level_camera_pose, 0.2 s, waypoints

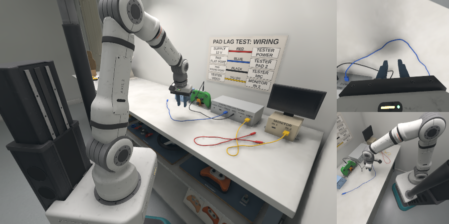R 73 338 809, 9 98 20, -89 -1 46, 28. Base. Camera 434, -1 43 90, 100 2 0
R518584452509598520411499546028 B500500500

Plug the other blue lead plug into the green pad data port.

R511586467506598521406498535028 B499500500
